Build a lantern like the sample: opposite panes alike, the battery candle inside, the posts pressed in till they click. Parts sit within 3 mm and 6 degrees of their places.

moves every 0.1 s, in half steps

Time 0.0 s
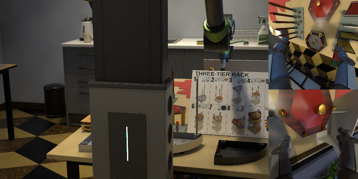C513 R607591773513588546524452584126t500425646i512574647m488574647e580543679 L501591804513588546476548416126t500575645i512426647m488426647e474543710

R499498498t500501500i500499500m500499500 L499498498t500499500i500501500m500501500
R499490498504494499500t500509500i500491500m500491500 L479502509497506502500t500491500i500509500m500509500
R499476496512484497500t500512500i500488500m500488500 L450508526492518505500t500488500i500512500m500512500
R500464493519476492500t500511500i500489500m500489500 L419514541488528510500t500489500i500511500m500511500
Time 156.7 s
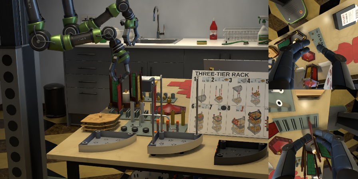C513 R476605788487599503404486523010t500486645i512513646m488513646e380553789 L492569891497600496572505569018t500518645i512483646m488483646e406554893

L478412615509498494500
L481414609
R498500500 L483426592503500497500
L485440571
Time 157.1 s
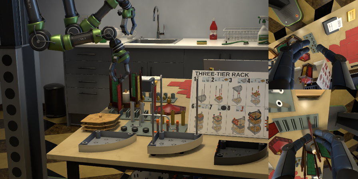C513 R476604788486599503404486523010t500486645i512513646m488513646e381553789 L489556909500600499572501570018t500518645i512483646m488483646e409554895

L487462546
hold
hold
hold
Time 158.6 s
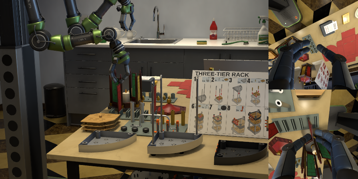C513 R477606788486599503404486523010t500486645i512513646m488513646e381553789 L488551914500600500572500570018t500518645i512483646m488483646e411553896

R498536498
R498532498
R498522498t500504500i500497500m500497500
R498512498t500505500i500496500m500496500
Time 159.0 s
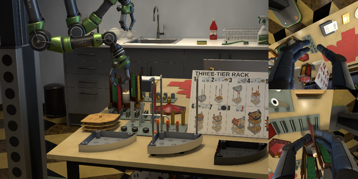C513 R477611787486599503404486523007t500487645i512512646m488512646e381553789 L488551914500600500572500570018t500518645i512483646m488483646e412553896

R498506500t500505500i500496500m500496500
Rt500505500i500496500m500496500
Rt500501500i500496500m500496500
Rt500504498i500497499m500497499
Rt500514493i500490495m500490495
R498500498t500523487i500484491m500484491
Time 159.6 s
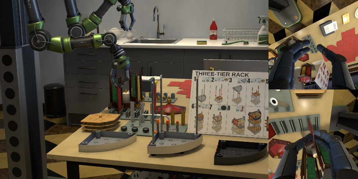C513 R477612787486599503404486523000t500492645i512508646m488508646e381553789 L488551914500600500572500570018t500518645i512483646m488483646e412553896

R498496498t500524485i500482490m500482490
R498482498t500523486i500481490m500481490
R498464500t500522487
R498440500
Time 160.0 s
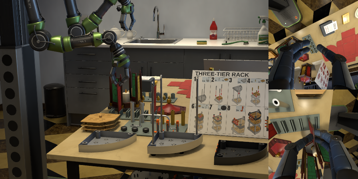C513 R477609787486599503404486523000t500493644i512508646m488508646e381553789 L488551914500600500572500570018t500518645i512483646m488483646e412553896

R498426500
R498440498
hold
hold
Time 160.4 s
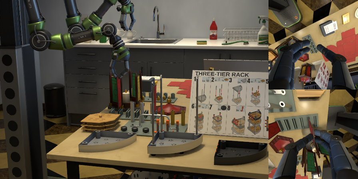C513 R477600787487599503404486523000t500493644i512508646m488508646e381553789 L488551914500600500572500570018t500518645i512483646m488483646e412553896

hold
R498498500
hold
R505482513500502500500
R520456537500508500500
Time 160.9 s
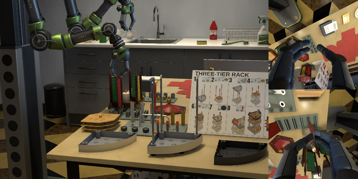C513 R477600788486599503404486523000t500493644i512508646m488508646e382553789 L488551914500600500572500570018t500518645i512483646m488483646e412553896

R534426562500518500500
R546408580502530500500
R548398588502540502500
R546394590500548502500
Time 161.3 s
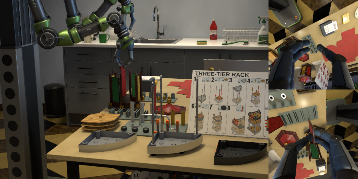C513 R482589797487599505407486533000t500493644i512508646m488508646e392551792 L488551914500600500572500570018t500518645i512483646m488483646e412553896

R541392593500550502500
R535392595500550500500
R515410599502550500500
R488444605502550500500
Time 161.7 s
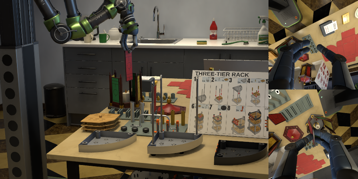C513 R490570815488599509422485560000t500493644i512508646m488508646e405545799 L488551914500600500572500570018t500518645i512483646m488483646e412553896

R468494605500550502500
R461544603500550502500
R462580598500550502500
R467600593502550500500
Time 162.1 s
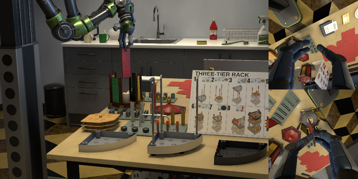C513 R486571830490599512439485578000t500493644i512508646m488508646e405544806 L488551914500600500572500570018t500518645i512483646m488483646e411553896

R472608588502548500500
R477608585502548500500t500521488
R480598576502544500500
R483582563502536500500
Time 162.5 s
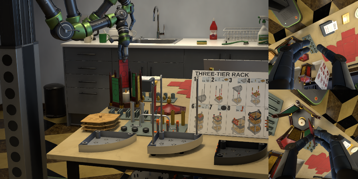C513 R481591846494599515465484592000t500493644i512508646m488508646e404543811 L488551914500600500572500570018t500518645i512483646m488483646e412553896

R487560544502526500500
R491540524
R494526510
R496516501
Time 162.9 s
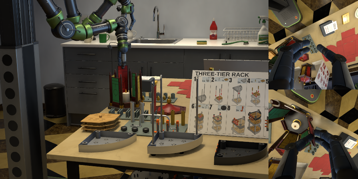C513 R480599852496599516476484596000t500493644i512508646m488508646e405542814 L488551914500600500572500570018t500518645i512483646m488483646e412553896

R498510498
R498508498
hold
hold
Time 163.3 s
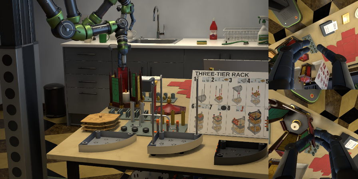C513 R480601852496599516476483596000t500493644i512508646m488508646e405542814 L488551914500600500572500570018t500518645i512483646m488483646e412553896

R498500498
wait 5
R497498497
hold
hold
R498498498
hold
hold
Rt500520489i500480489m500480489
R496500499500502500500
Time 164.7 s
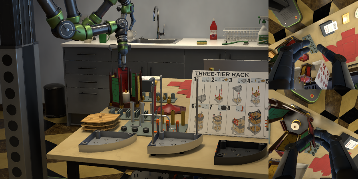C513 R480601852496599516476483596000t500493644i512508646m488508646e405542814 L488551914500600500572500570018t500518645i512483646m488483646e412553896

R496502499
R496506499
R498510498
R498512498
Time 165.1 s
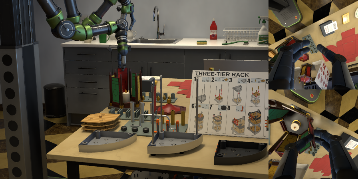C513 R480602852496599516477483596000t500493644i512508646m488508646e405542814 L488551914500600500572500570018t500518645i512483646m488483646e412553896

R498514498
R498512498
R498512500
R496512501498500498500
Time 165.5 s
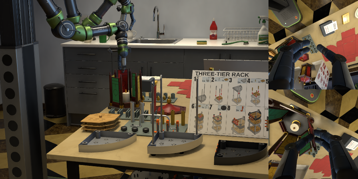C513 R480605852496599516477483596000t500493644i512508646m488508646e405542814 L488551914500600500572500570018t500518645i512483646m488483646e412553896

R496514501
R496514501
R498512500
R498512500
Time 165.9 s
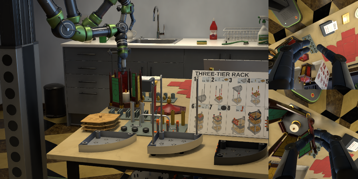C513 R480607853496599515477485596000t500493644i512508646m488508646e405542814 L488551914500600500572500570018t500518645i512483646m488483646e412553896

R498512500
R496512501
R496510499
hold
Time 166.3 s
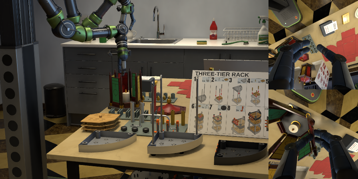C513 R480609853496599515477485596000t500493644i512508646m488508646e406542815 L488551914500600500572500570018t500518645i512483646m488483646e412553896

hold
R498500498
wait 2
Rt500511495i500490495m500490495
R498498498t500501500i500499500m500499500
Rt500499500i500501500m500501500
Rt500497500i500502500m500502500
Rt500497500i500503500m500503500
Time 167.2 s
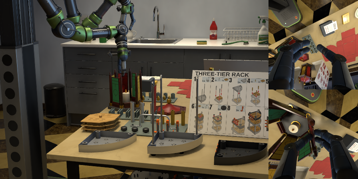C513 R480610853496599515477485596002t500491645i512510646m488510646e406542815 L488551914500600500572500570018t500518645i512483646m488483646e412553896

Rt500493500i500507500m500507500
Rt500492500
hold
R498496498t500497501
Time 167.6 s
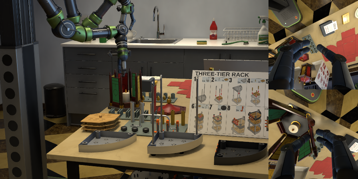C513 R480610853496599515477485596016t500483645i512516646m488516646e406542815 L488551914500600500572500570018t500518645i512483646m488483646e412553896

R498494498
R498486498
R499476496500498500500
R508456480500486500500
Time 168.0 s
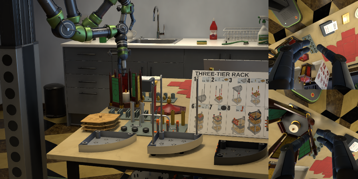C513 R480609853496599515477485596018t500482646i512517646m488517646e405542814 L488551914500600500572500570018t500518645i512483646m488483646e412553896

R518438461500474500500
R536438431500462500500
R549450405500458500500t500504500i500497501m500497501
R557466387500454500500t500504499i500498500m500498500
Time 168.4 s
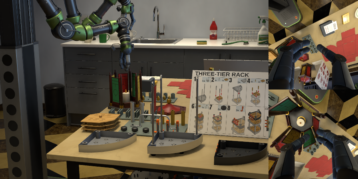C513 R485599844493599514460484590017t500483646i512516646m488516646e405543810 L488551914500600500572500570018t500518645i512483646m488483646e412553896

R562474380498454498500t500512495i500492497m500492497
R562480378498454498500t500503499i500497499m500497499
R562484378498454498500t500508497i500493498m500493498
R562492378500452498500t500498501i500501501m500501501
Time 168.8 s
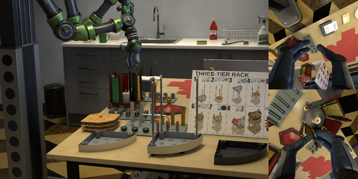C513 R495596824490599512438485577004t500490643i512511645m488511645e408543803 L488551914500600500572500570018t500518645i512483646m488483646e412553896

R564504378500452498500t500495503i500503502m500503502
R564514380500454498500t500494503i500504502m500504502
R564522380500454498500
R564526380500454498500
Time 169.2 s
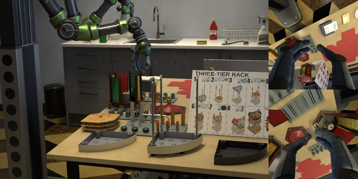C513 R506597805487599509420484558010t500486645i512513647m488513647e414541796 L488551914500600500572500570018t500518645i512483646m488483646e412553896

R564528382499454496500t500499500
R563528386499454496500
R559526393499458496500
R549522407500464498500
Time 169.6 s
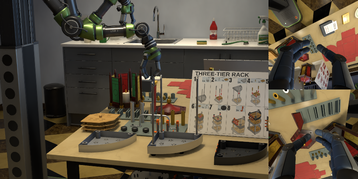C513 R517602786486599505408485535011t500485646i512513647m488513647e422536789 L488551914500600500572500570018t500518645i512483646m488483646e411553896

R537516426500472498500
R523510454500482498500
hold
R502500491500496498500
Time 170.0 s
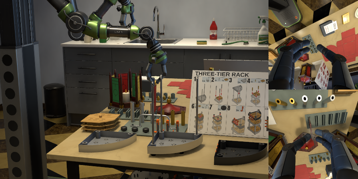C513 R522605777486599503404485523011t500485646i512513647m488513647e428531785 L488551914500600500572500570018t500518645i512483646m488483646e411553896

hold
hold
hold
R496508501
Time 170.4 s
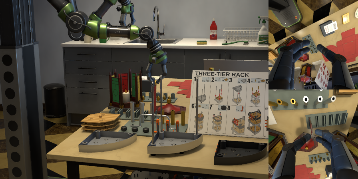C513 R522605776486599503404486523011t500485646i512513647m488513647e428531785 L488551914500600500572500570018t500518645i512483646m488483646e411553896

R497518503
R497530503
R497534503
R496530501
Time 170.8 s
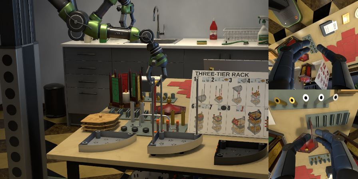C513 R523609777486599503404486523011t500485646i512513647m488513647e429530785 L488551914500600500572500570018t500518645i512483646m488483646e411553896

R496522499t500504500i500496500m500496500
R498512498t500505500i500495500m500495500
Rt500505500i500495500m500495500
Rt500505500i500495500m500495500
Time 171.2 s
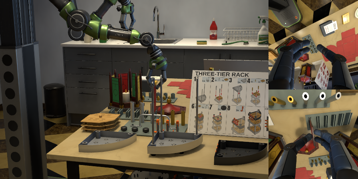C513 R523612777486599503404486523003t500489646i512509647m488509647e430529785 L488551914500600500572500570018t500518645i512483646m488483646e411553896

Rt500501500i500495500m500495500
Rt500509496i500493497m500493497
Rt500518489i500486492m500486492
Rt500526484i500481489m500481489
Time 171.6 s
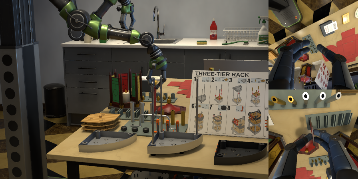C513 R522612777486599503404486523000t500491645i512507647m488507647e430529785 L488551914500600500572500570018t500518645i512483646m488483646e411553896

R496496499t500524486
R496482501
R496464501m500481490
R498438500
